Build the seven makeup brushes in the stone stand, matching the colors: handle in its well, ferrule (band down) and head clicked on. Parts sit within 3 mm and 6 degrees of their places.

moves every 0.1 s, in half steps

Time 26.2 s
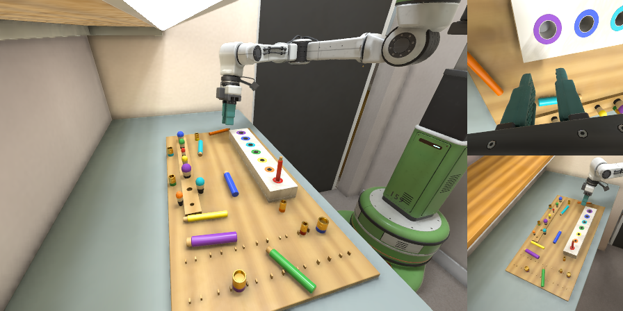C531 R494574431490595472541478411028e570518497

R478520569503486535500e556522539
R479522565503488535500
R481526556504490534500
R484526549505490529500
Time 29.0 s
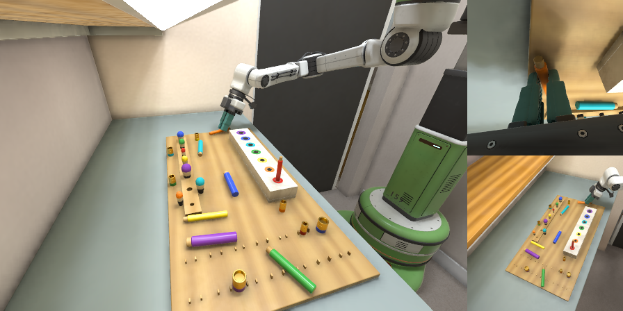C531 R488586449462588472556497417011e588532505

R516450470498508473500
R522452459496510466500
R526454452496512463500
R528458448497512465500
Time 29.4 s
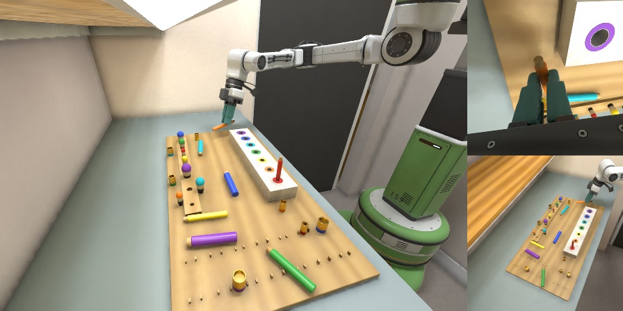C531 R493576440481594472546483413011e579522503

R528460446500512464500
R526462444500514464500e448454466
R528464443500514464500
R529466441500512464500
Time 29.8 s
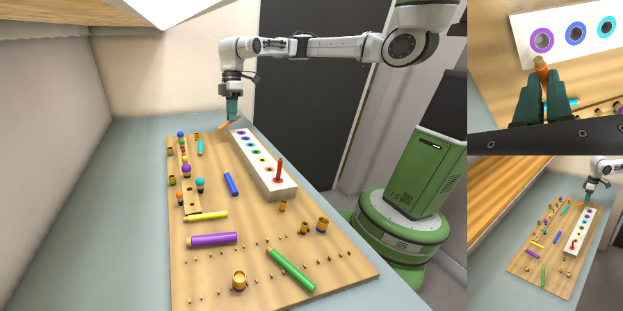C531 R499569428503596473532473409011e568513496

R529470441500512464500
R529474441503512464500
R527476440505512465500
R529480438505512465500e457480448
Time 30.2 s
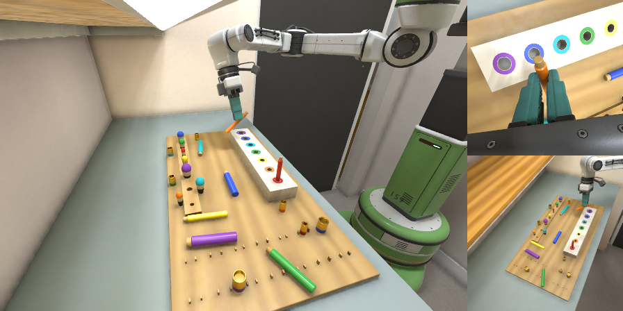C531 R505564415525593474516469406011e558509486

R529484438505512465500
R527486437506512464500
R528492436507512465500
R530492434507510465500
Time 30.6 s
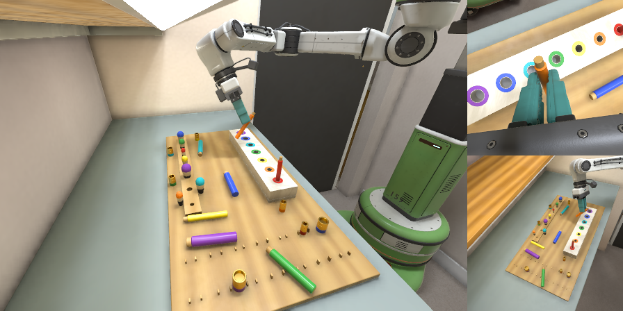C531 R511561402546585475500472404011e550508474

R530496434509510466500e466500437
R528500433510510465500e468504434
R528502433510510465500e471510431
R528504433512508466500
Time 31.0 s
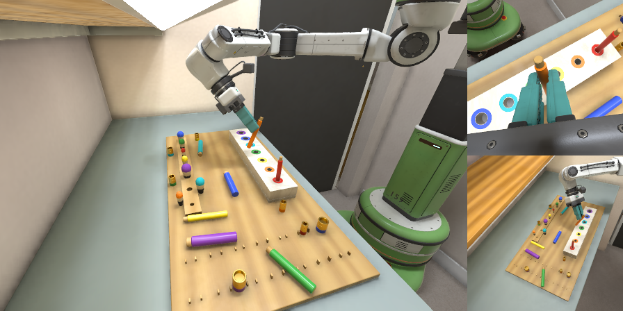C531 R517561388565572477487481403011e543509460

R528508433512508466500
R528508433512508466500
R527510437512508469500
R524510445511506473500
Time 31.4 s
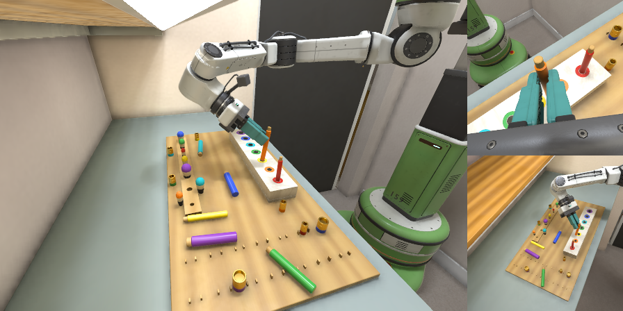C531 R523563374580557479479494402011e539514444

R518512458509504479500
R511512470505502484500
R505508484
R502502494
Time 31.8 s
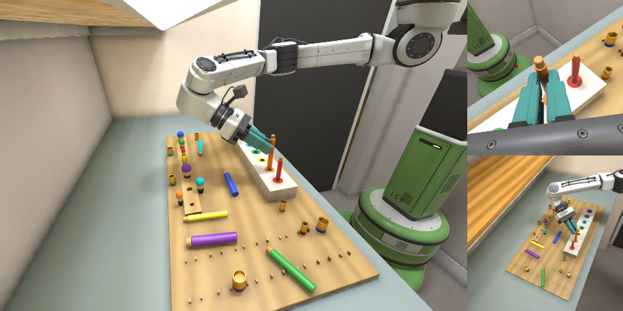C531 R525565369584550480477500403011e538518435

hold
hold
R502504501
R502510501e498498496
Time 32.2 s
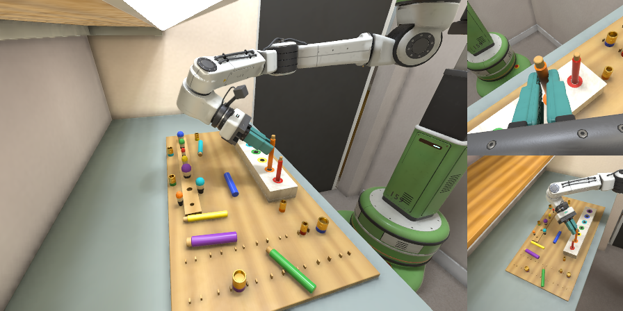C531 R525566369584550480477500403011e538518435

R500514500
R500514500
R500522500
R500530500
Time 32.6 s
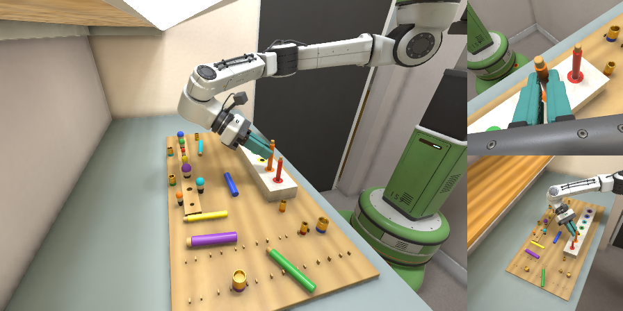C531 R525570369584550480477500403011e538519435

R500528500
R500522500502500501500
hold
hold
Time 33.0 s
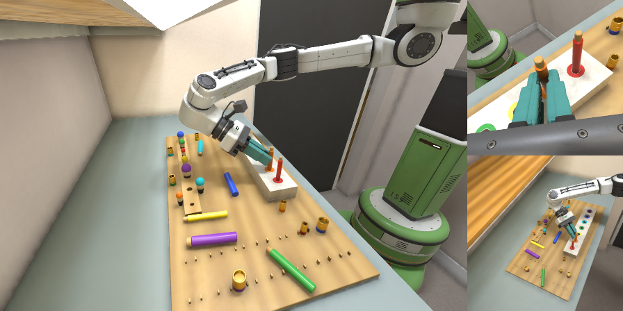C531 R525574369584550480477500403011e539522433

hold
R502502501500500500510
hold
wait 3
R500498500
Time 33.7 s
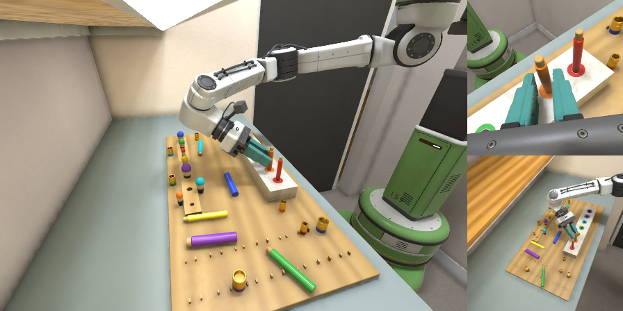C531 R525574369584550480477500403021e539522433

hold
hold
hold
R489494501500498510500
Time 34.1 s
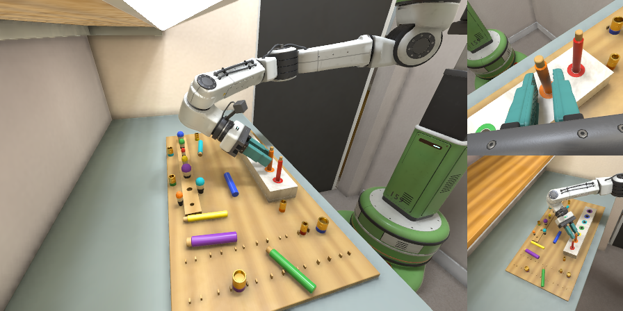C531 R525574369584551481477500403021e539522433

R476490501497498520500
R471492492496496530500
R472502480497494536508
R475508470497492539500e495470496
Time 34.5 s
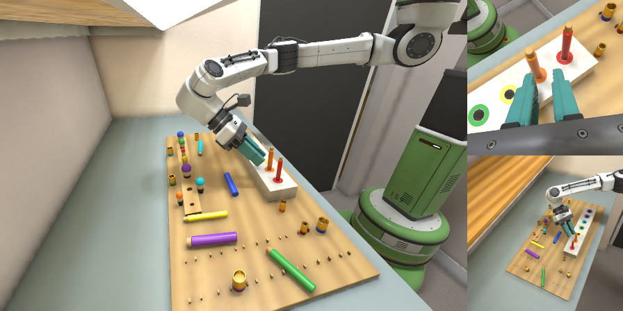C531 R519573366571568482482493402021e538517435

R475512467497492539500e497472495
R471512462499490537500e497476482
R468514457499488537500e497480475
R465514451501488537500
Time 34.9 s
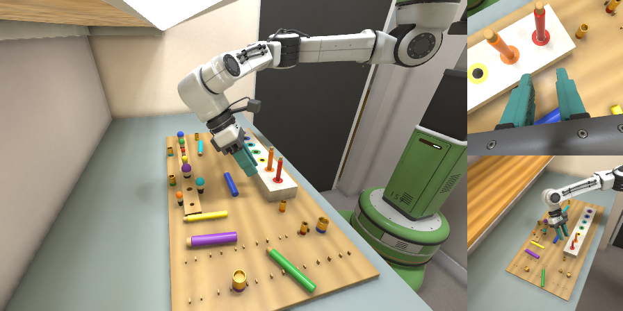C531 R512576358552584486492488401029e538512431

R463514450501488537500
R460514448503486538500
R460516448504486537500
R458516446505486535500
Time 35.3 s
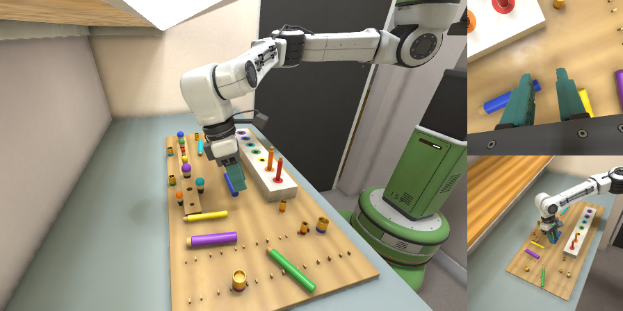C531 R504580347529595492505490401029e537510421

R457516448505484535500e506490441
R460516448507484533500e509490441
R465518454508486529500
R473520466507490523500
